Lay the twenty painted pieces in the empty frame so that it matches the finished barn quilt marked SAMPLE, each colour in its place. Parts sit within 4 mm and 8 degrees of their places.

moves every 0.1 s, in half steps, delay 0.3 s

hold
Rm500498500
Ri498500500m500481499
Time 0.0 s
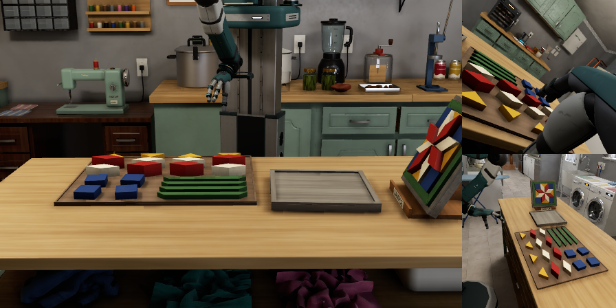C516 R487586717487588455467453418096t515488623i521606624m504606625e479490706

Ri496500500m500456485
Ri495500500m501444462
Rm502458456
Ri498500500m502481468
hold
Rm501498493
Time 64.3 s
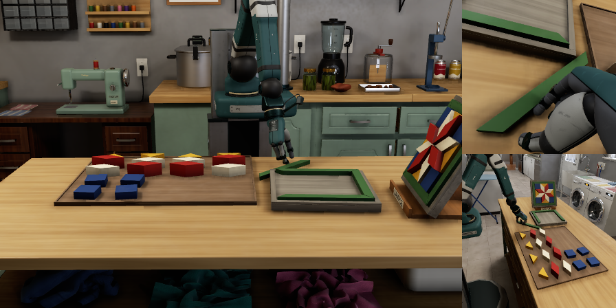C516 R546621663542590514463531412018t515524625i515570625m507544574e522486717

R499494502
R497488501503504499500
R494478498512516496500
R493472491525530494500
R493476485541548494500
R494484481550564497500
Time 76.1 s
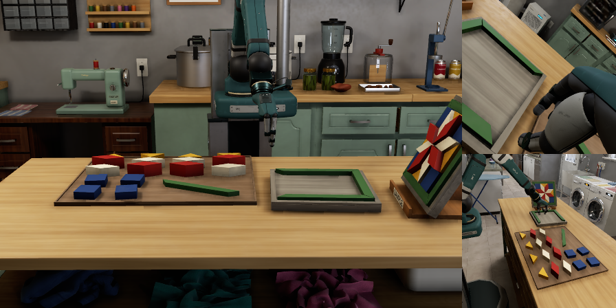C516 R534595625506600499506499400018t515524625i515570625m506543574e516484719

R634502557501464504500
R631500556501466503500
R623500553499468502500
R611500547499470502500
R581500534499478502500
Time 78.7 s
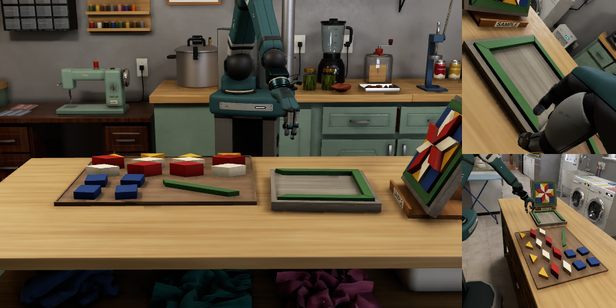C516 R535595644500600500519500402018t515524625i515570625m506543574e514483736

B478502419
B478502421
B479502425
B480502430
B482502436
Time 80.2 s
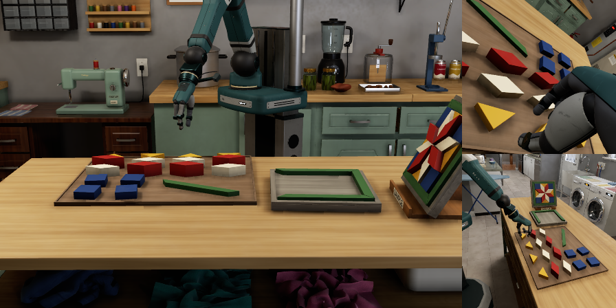C516 R460595677500600500458500409018t515524625i515570625m506543574e496483764

B534499452
B542498441
B549497433
R497500501 B554497428
R497500501 B557496424
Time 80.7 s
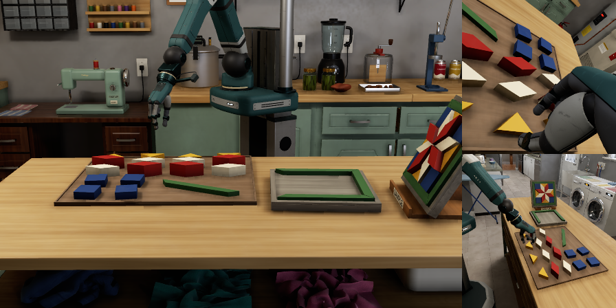C516 R436595678500600500449500414018t515524625i515570625m506543574e483483761

B558495421
B558495421
B557496426
B553496431
B548496437
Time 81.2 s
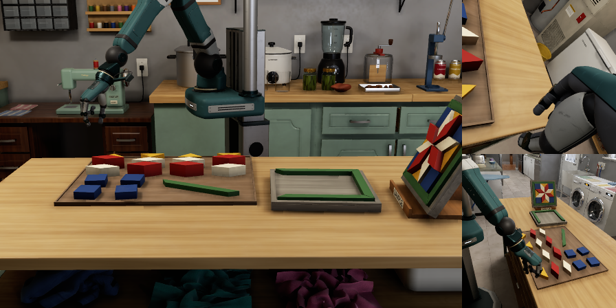C516 R377595693500600500427500432018t515524625i515570625m506543574e447483759

B541497448
B534498460
B524498471
R503498499 B514499482
R504498499 B505499496
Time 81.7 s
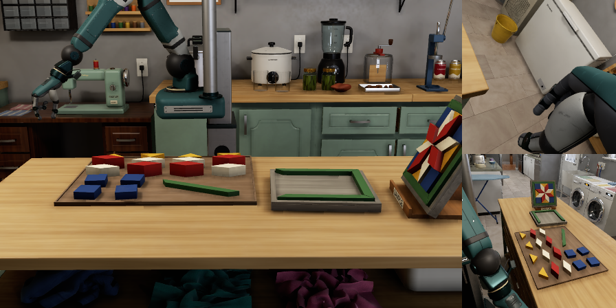C516 R330595717500600500413500451018t515524625i515570625m506543574e413483767

B503499506
B505499516
B509499526
R498502499 B513499536
R501500498 B516500545
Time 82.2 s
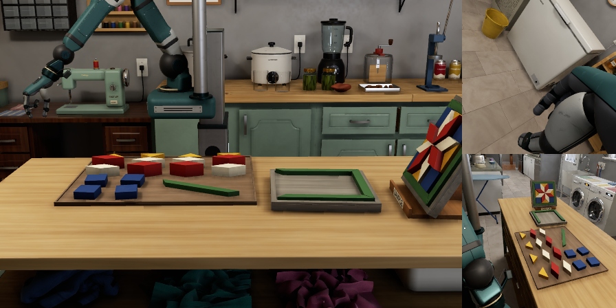C516 R323595720500600500412500453018t515524625i515570625m506543574e404483768

R501500498 B518500555
B521500562
R501500498 B524501569
B526501576
B528501581
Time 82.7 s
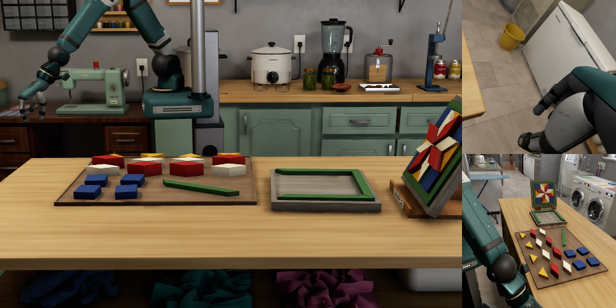C516 R328595698500600500421500439018t515524625i515570625m506543574e399483759

B529502585
B529502588
B529502587
B530502586
B529503585
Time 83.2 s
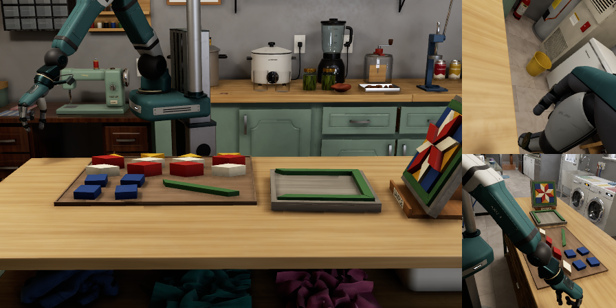C516 R343595664500600500442500419018t515524625i515570625m506543574e395483743

B528503582
B526502575
B524502568
B522502563
B520502555
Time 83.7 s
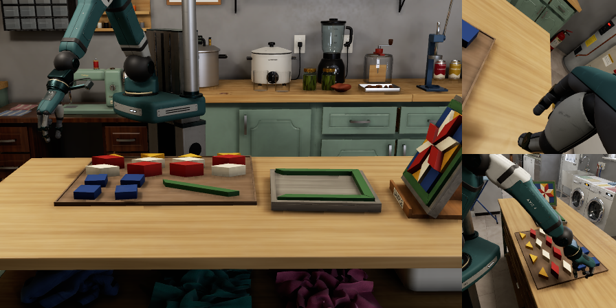C516 R369595635500600500468500405018t515524625i515570625m506543574e395483725

B517501545
B513501535
R499498502 B509501526
R499498502 B506501516
R497500501
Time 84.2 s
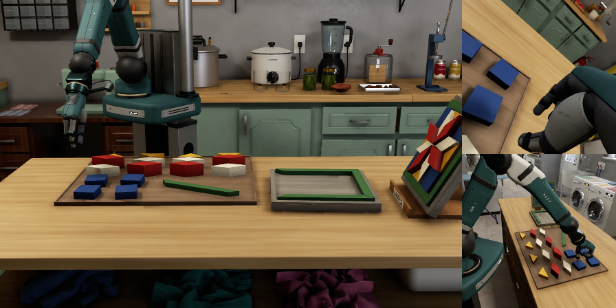C516 R389595621500600500485500401018t515524625i515570625m506543574e398483715

hold
hold
hold
hold
R504492499499502497500 B500500500
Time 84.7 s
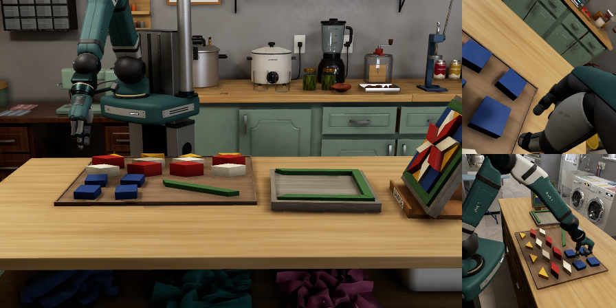C516 R393595619500600500489500401018t515524625i515570625m506543574e399483712

R516484502498504495500
R546480502492508486500
R578482501487516476500
R606492502484520467500
R625500501482522457500
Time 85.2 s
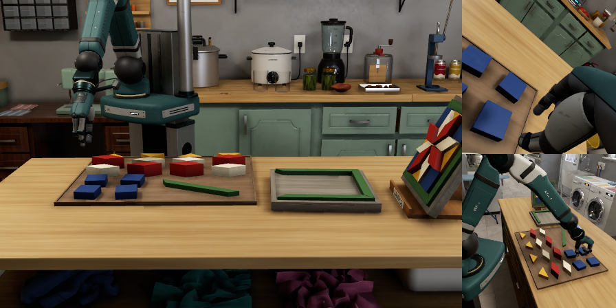C516 R398593618505600497486498401018t515524625i515570625m506543574e401482715

R632506501483522453500
R627514502487520453500
R610534502490516458500
R591558501491512465500
R570578500495508473500
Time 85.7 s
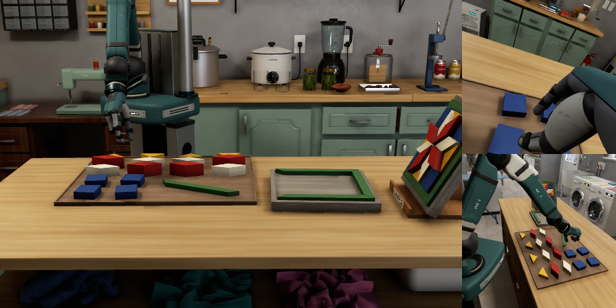C516 R427592618536591481467493406018t515524625i515570625m506543574e407482716

R553584500497506478500
R537568503497504484500
R524544504497502490500
R510520502
R502506501501500498500
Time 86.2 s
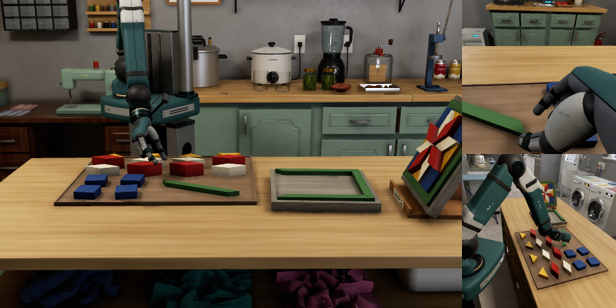C516 R448610618558577472457500410018t515524625i515570625m506543574e418494699

R500502500
hold
R501500498
R504504489
R510510478
R517518464
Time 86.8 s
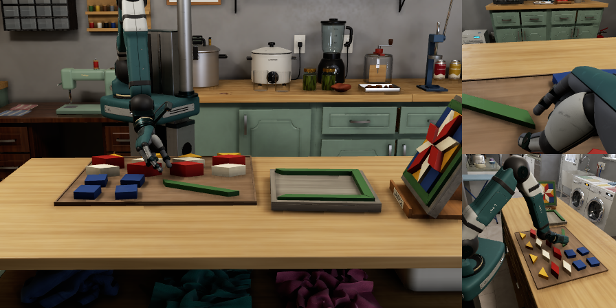C516 R450613618559576472456500410018t515524625i515570625m506543574e419496697

R521524454498498499500
R515526465
R507526481
R500520494
R498514499
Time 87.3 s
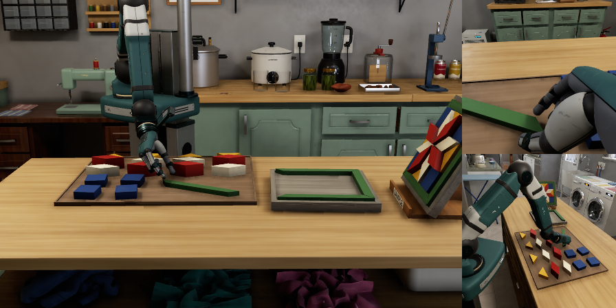C516 R453617611559575472457500410018t515524625i515570625m506543574e421501692

hold
hold
R500502500
hold
Rt500506500i500495500
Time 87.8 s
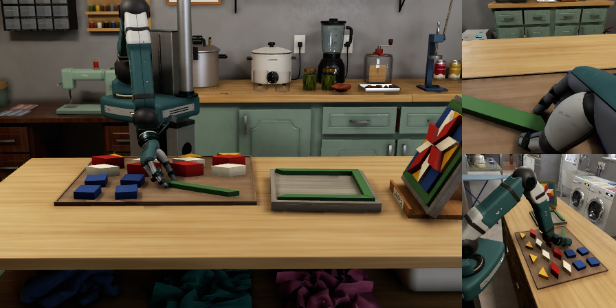C516 R454621609560575472457500410017t516524625i515570625m506543574e422505689

hold
Rt499506500i500495500
Rt499506500i500494500
Rt499506500
Rt499503499i500498499
Rt499506498i501494498m500500499
Rt499508497i501493498m500500497
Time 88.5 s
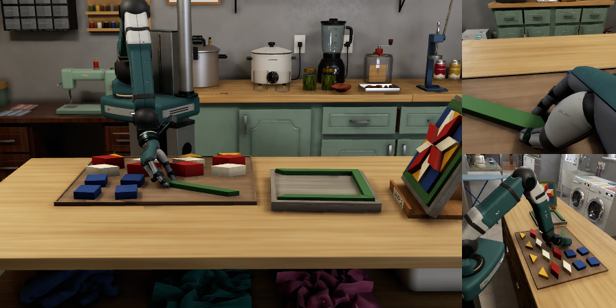C516 R454621609560575472457500409009t516529626i515564626m506543574e422506689

Rt499509497i501492498
Rt499507498i501494499m500500497
Rt499505499i500495499m500500497
Rm500500497
hold
R500498500
R500496500t500506499i501495499
R500488500501498503500
R501478498503498503500
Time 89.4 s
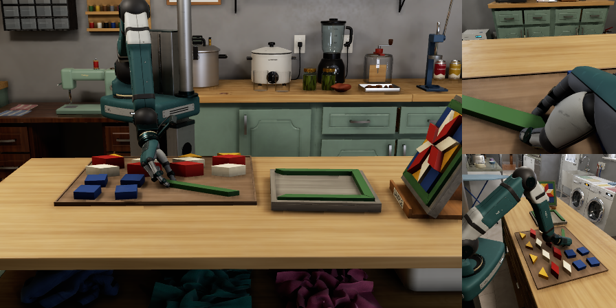C516 R454621608560575472457500410009t516530625i515564626m506544568e422505689

R501468496502496505500
R501460496504494508500
R505448493505492510500
R507440488506490513500
R509436482506488517500
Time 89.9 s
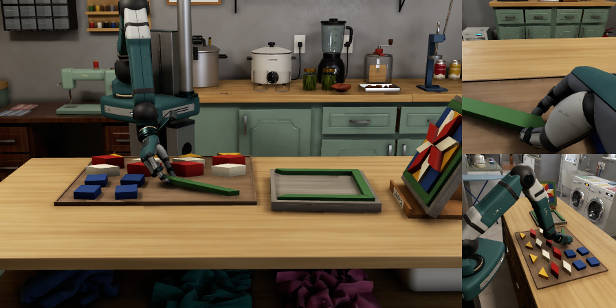C516 R454616608558578474459500409009t516530625i515564626m506543568e421501693

R511436476506486517500
R515434471506484519500
R515434469506482519500
R515436469504480518500
R516438468503478520500
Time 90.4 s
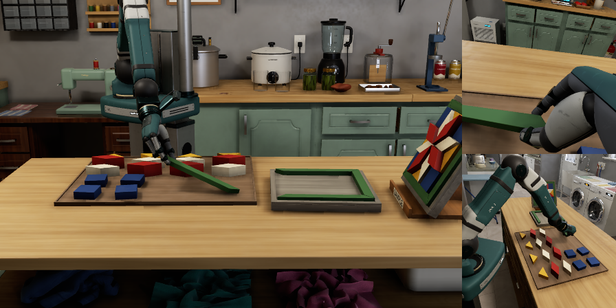C516 R456602604550585483468500405009t516530625i515564626m506543568e419494699

R516442468503476522500
R516444468502474524500
R515450469501470526500
R516456474501466528500
R516462478498464529500
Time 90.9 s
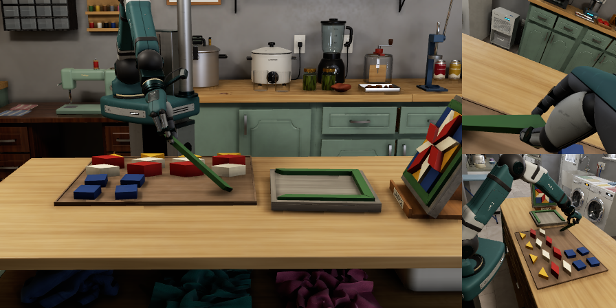C516 R459585596534594495487499401009t516530625i515564626m506543568e419493701

R515468482496460528500
R512474483492460527500
R512476483490460526500
R514480486490460526500
R513484488489460526500
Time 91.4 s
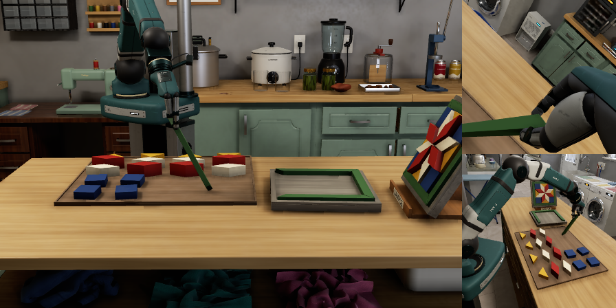C516 R463574589506600501524500403009t516530625i515564626m506543568e422497696

R511486487484460526500
R510488489482460525500
R510492491480462525500t501506498
R509496493477464523500m500500499
R506500494475464523500
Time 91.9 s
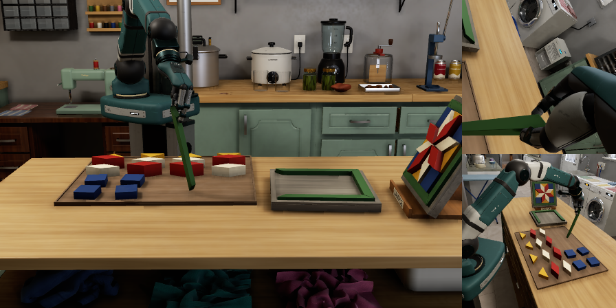C516 R465569585484598489556499417009t516530625i515564626m506543568e424500695

R506500496472466524500t500505499
R505502498468468523500
R505504498467470522500m500500501
R505504498463472520500
R503506497461476520500
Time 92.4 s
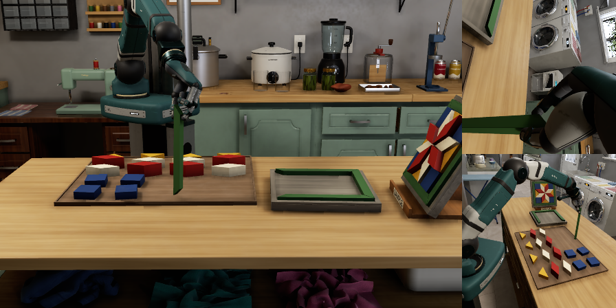C516 R466568582472587460581499441008t516530624i515564626m506544567e425498697

R503506499462480518500
R503504499465484515500
R501504498472488511500
R501504498480494508500
R501502498490496505500
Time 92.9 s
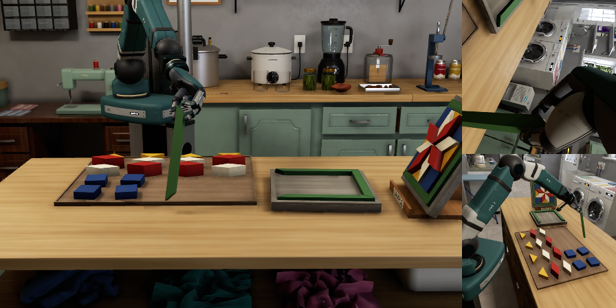C516 R468568580472558424594499465009t516530625i515564626m507543568e425495701

hold
R500500500498500499500
hold
hold
hold
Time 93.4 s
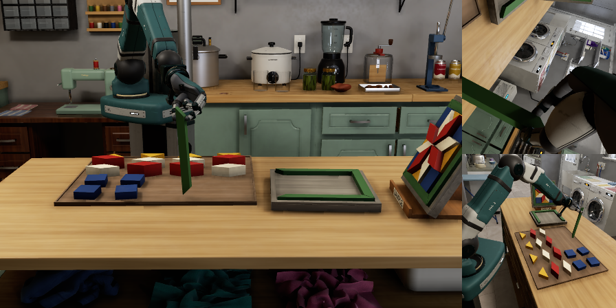C516 R468568579473547416595500469008t516530625i515564626m507543568e425495700

R497498497
R496500492
R495504485500502500500
R494508483
R495514492
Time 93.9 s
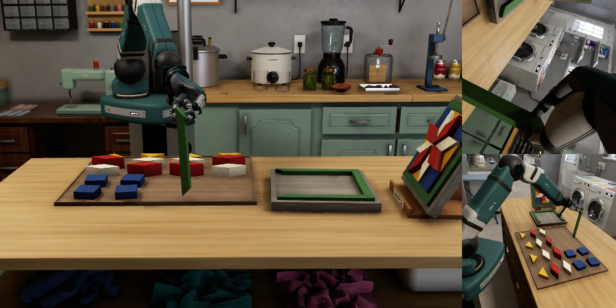C516 R468568578473547416595500469007t516531625i516563626m507543568e425496700

R497516503502500501500
R500512517504500499500
R502508529505500498500
R505506538505498498500
R511508546508498496500
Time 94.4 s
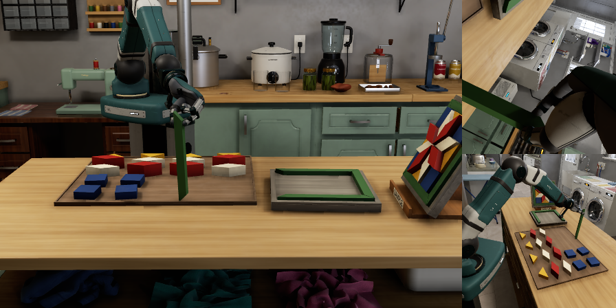C516 R467571576472547416595500468006t516531624i516563626m507543568e426497698

R516510550512498496500
R517514553515500495500
R516518550517500495500
R516522549518500496500
R519524547517502494500t502506499i501494498m500500499
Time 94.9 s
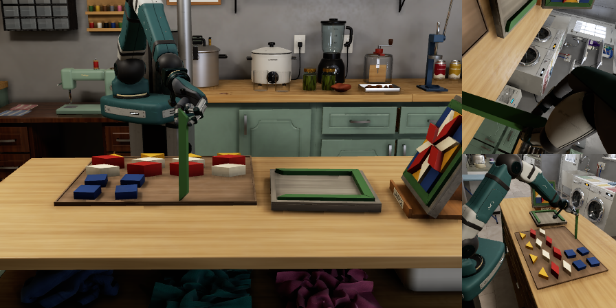C516 R470574589474554420595500469008t516530625i515564626m507544568e425492704

R518528545517502494500i501493498
R517534542517502495500t502508498m500501498
R517538540515502495500
R519540537515502495500t499506498i500496499m500501498
R517540536514502497500t499501500i499500500m500500499
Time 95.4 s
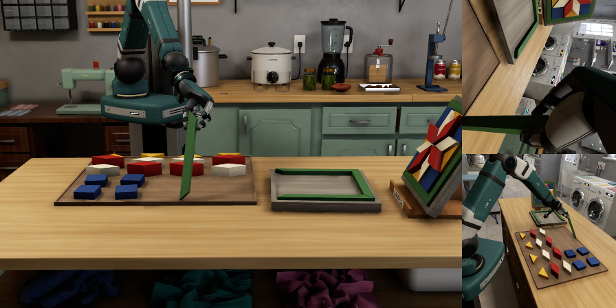C516 R474581602477567430595500468009t516529625i516563625m507544567e426489708

R516544531512502496500t499499500m500500501
R516548527512502496500m500499502
R516552521512504496500
R513552516510504495500t499501500i500499500
R512554509510506495500
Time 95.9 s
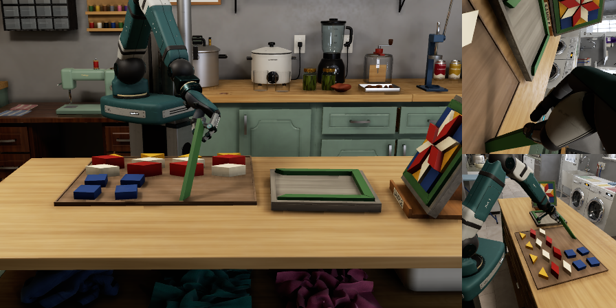C516 R478591611478576439594500466000t516537623i516558624m507544565e429491708

R512556502510506495500t500502500i501498500
R510554495508506496500t500503499i500497499m500501499
R507550492508506496500i500497499m500501498
R503542491t500502500
R502534494503502499500
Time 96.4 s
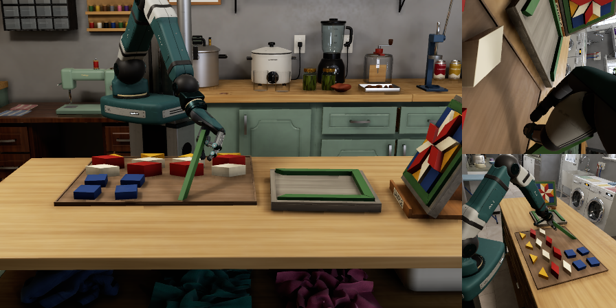C516 R482608615478583449592500461000t515538623i516557624m507544567e435499701

R501532496
R501528498t500501500
R500522500i500499500
R500510500
Rt500501500
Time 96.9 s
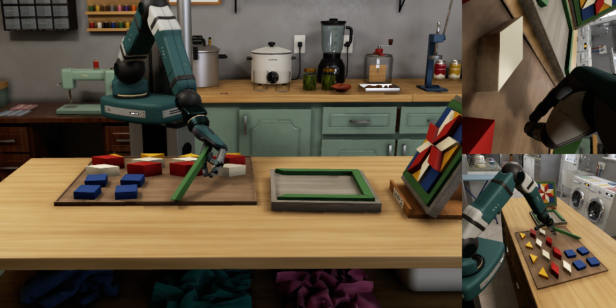C516 R482619613478585452591500459000t516540623i516555623m507545565e437505696

Ri500499500
hold
Rt500501500
Rt500502500i500498500
Rt500500502i500501502m499499509
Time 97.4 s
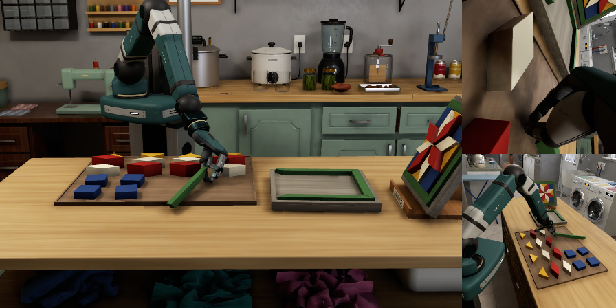C516 R482621613478585452591500459000t516540623i517554624m507545565e438506695

Rt500501501i500500501
Rt499502501i500498501
R499498502t500487500i499512500m500500502
R503496503t500483500i499517500m500500501
R506490506500498500500t500482500
R510480508
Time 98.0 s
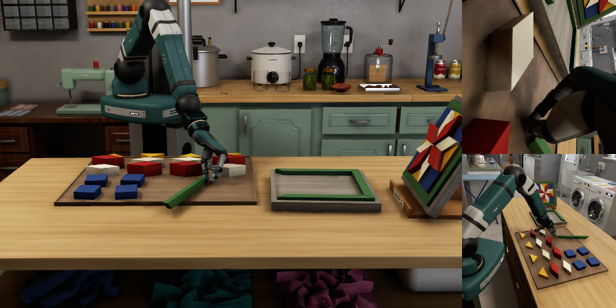C516 R482621613478585452591500459000t515541625i516555626m506543573e438506695

R506470502500498500500
R498464489499500502500
R486468469499502504500
R472476449498502506500
R461484432497504508500
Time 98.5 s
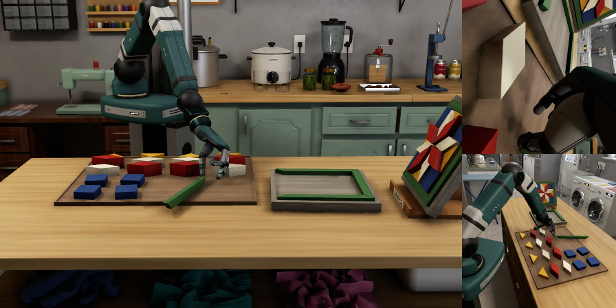C516 R484616613479585451592500460020t515522625i516571626m506543574e437503698

R455490424497504508500
R455494426497504508500
R457494431497502508500
R465498445497502508500
R477500464
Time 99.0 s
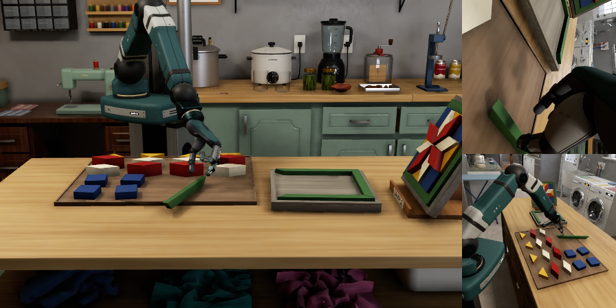C516 R475611597472582451590505457021t515522625i515572626m506543574e433507692

R486502480
R495500492499500502500
hold
hold
hold
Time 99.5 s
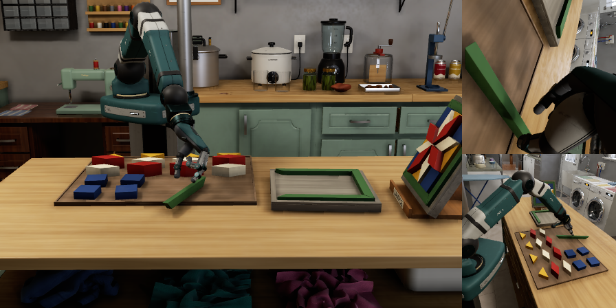C516 R469610587468580450589508456021t515522625i515572626m506543574e431511688

R500508500
R500516500
R498526499
R498530499
R495524502
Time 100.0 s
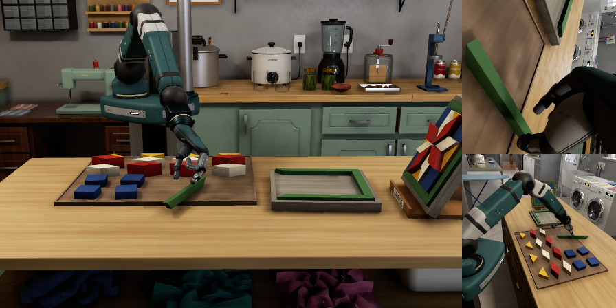C516 R468612586467580450589509456021t515522625i515572626m506543574e431512687

R490512503500502500500
R488500504
R487496506
R487494506500502500500
R487492506
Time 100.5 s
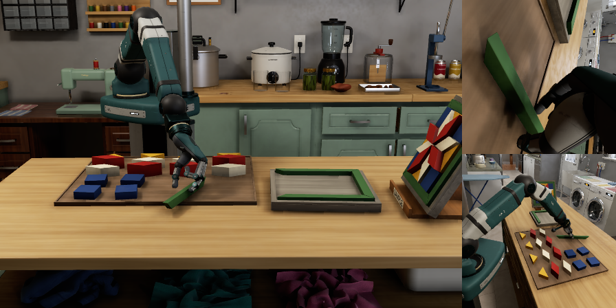C516 R467617587467580450589509455021t515522625i515572626m506543574e431514686

R485494505500502500500
R485496505
R488496504500502500500
R488498504
R490500505500502500500
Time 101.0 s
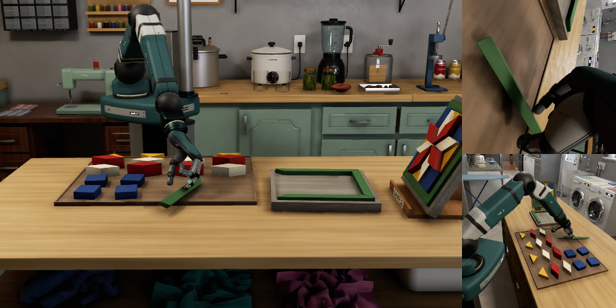C516 R463615588466580451588509454021t515522625i515572626m506543574e429511687

hold
hold
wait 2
R503500499496498501500
R508504496491494501500
R515510495486490503500
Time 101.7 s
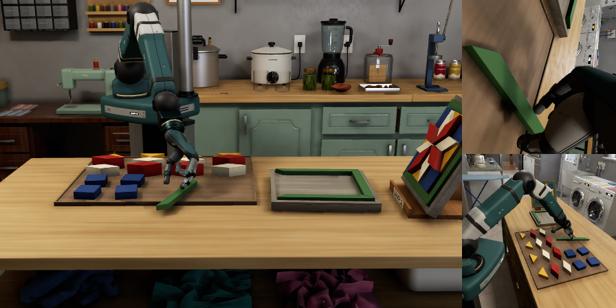C516 R461615589466580451588509453021t515522625i515572626m506543574e429510687

R518514492482488504500
R513518494486492503500
R505520498493496502500
R503516499
R501510498498500499500
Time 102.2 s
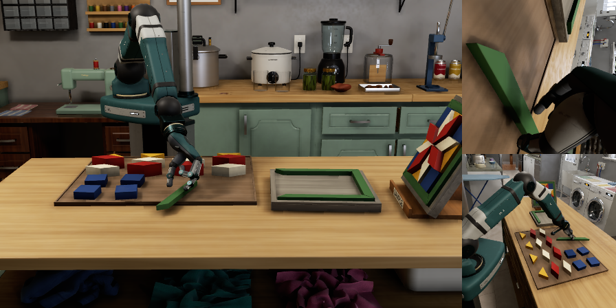C516 R464617587468573440591506459021t515522625i515572626m506543574e430513686

R500504500
hold
hold
Rt500508500i500495500
hold
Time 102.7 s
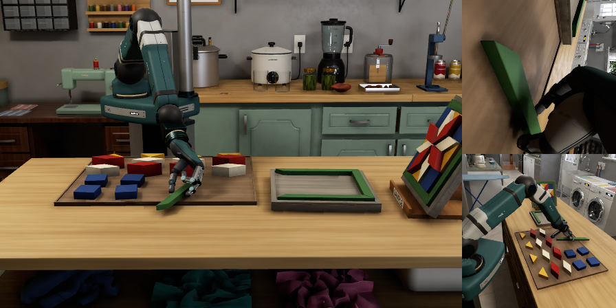C516 R465620587469572438591505459021t515522625i515572626m506543574e431515685

Ri500494500
Rt500506500i500494500
Rt500505500i500494500
Rt500502499i500498499
Rt500505498i500495498m500500499
Rt501507497i501493497m500500497
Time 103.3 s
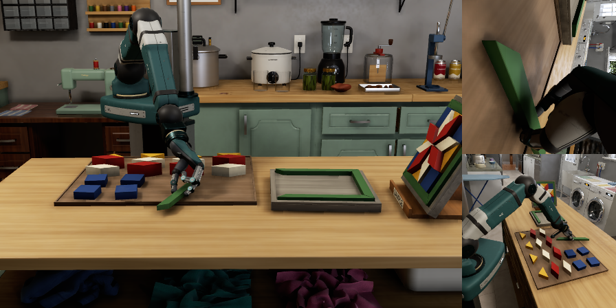C516 R465620587469572438591505459010t515529625i516566626m506543574e431515685

Ri501493498
Rm500500497
Rm500500497
Rt500507499m500500497
hold
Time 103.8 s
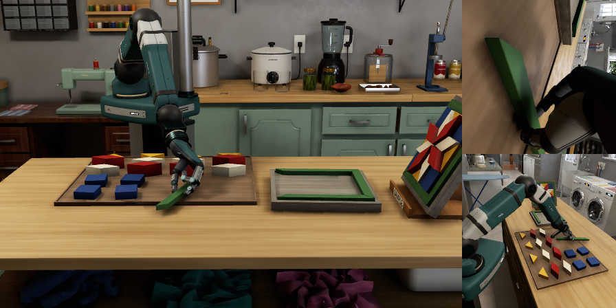C516 R465620587469572438591505459008t515530624i516564625m506544572e431515685

R500494500m500500497
R500486500
R509470503500498500500m500500497
R528454506501496498500
R556450510503492499500
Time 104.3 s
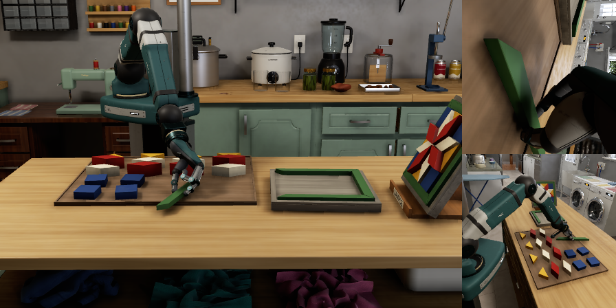C516 R465620587469572438591505459008t515530624i516564625m506544568e431515685

R586460514504488499500
R608474518505486498500
R620486520505486498500
R626494522505484498500
R630498524505484498500
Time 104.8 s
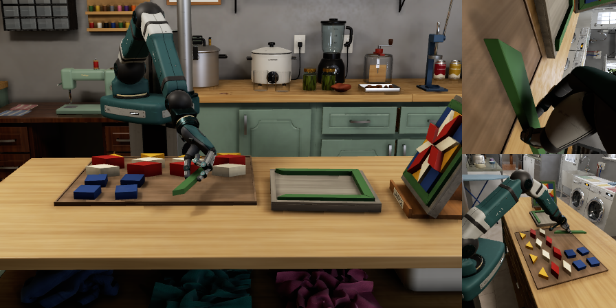C516 R480609589473574438594505466008t515530625i516564625m506544565e436511690

R627500525505484498500
R623500524503486499500
R610502521503488499500
R589508518503490499500
R563512514503494499500
